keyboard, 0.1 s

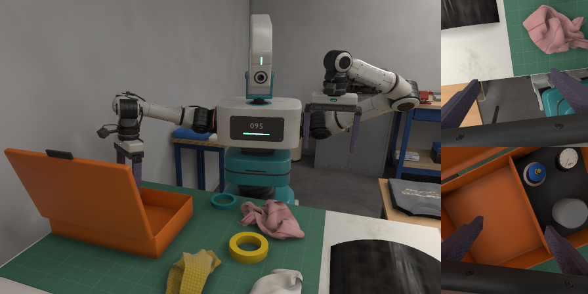R -309 481 946, -9 99 -6, -61 -1 79, 110. L 335 348 947, 0 100 1, -95 0 32, 126. Base. Camera 629, 0 34 94, 100 1 0

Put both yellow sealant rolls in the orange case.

R> d20 r1 s3 q4 z4
